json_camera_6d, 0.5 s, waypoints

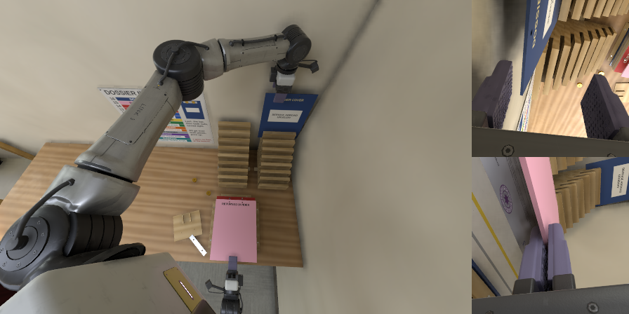R -13 471 724, 5 -88 47, 0 -47 -88, 2. L 165 -253 609, 0 39 92, -5 92 -39, 66. Base. Head 42 62. Camera 950, 0 -47 -88
{"right": {"position": [-0.013, 0.471, 0.724], "rotation": [-0.999, -0.039, 0.025, -0.004, -0.472, -0.882], "gripper": 0.002}, "left": {"position": [0.165, -0.253, 0.609], "rotation": [0.999, 0.044, -0.019, -0.048, 0.919, -0.392], "gripper": 0.066}, "base": [0.000, 0.000, 0.000], "head": [0.732, 1.081]}

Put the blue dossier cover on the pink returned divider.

{"right": {"position": [-0.013, 0.460, 0.732], "rotation": [-0.999, -0.039, 0.025, -0.004, -0.467, -0.884], "gripper": 0.000}, "left": {"position": [0.165, -0.245, 0.626], "rotation": [0.999, 0.045, -0.019, -0.048, 0.919, -0.392], "gripper": 0.066}, "base": [0.000, 0.000, 0.000], "head": [0.731, 1.081]}
